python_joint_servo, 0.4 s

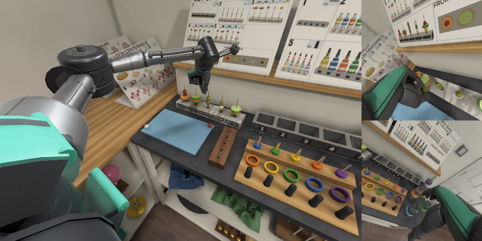R joints 71 56 -41 132 61 -103 58, 442 -177 282, 0 0 -100, 100 0 0, 96, tips 15 -12 123, 21 106 124, 4 106 125, -13 107 122, -28 104 102. L joints 102 55 -100 81 57 -78 90, 628 400 159, 6 -4 -100, -53 -85 1, 5, tips 15 -32 124, 15 -61 125, 7 -44 69, -10 -41 61, -21 -39 56. Torso joints 236. Base. Head 41 35. Camera 126 57 515, 53 53 -66, 65 -76 -9
right.servo_j([1.247, 0.977, -0.720, 2.305, 1.066, -1.798, 1.018])
right.gripper.move(0.096)
right.move_thumb(0.015, -0.012, 0.123)
right.move_index(0.021, 0.106, 0.124)
right.move_middle(0.004, 0.106, 0.125)
right.move_ring(-0.013, 0.107, 0.122)
right.move_little(-0.028, 0.104, 0.102)
left.servo_j([1.781, 0.956, -1.737, 1.412, 0.989, -1.370, 1.579])
left.gripper.move(0.005)
left.move_thumb(0.015, -0.032, 0.124)
left.move_index(0.015, -0.061, 0.125)
left.move_middle(0.007, -0.044, 0.069)
left.move_ring(-0.010, -0.041, 0.061)
left.move_little(-0.021, -0.039, 0.056)
torso.move(0.236)
base.move(0.000, 0.000, 0.000)
head.move(0.713, 0.617)

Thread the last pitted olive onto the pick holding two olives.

right.servo_j([1.244, 0.979, -0.721, 2.305, 1.065, -1.794, 1.017])
left.servo_j([1.764, 0.878, -1.724, 1.298, 0.990, -1.348, 1.553])
left.gripper.move(0.000)
left.move_thumb(0.015, -0.036, 0.123)
left.move_index(0.016, -0.057, 0.124)
left.move_middle(0.006, -0.044, 0.069)
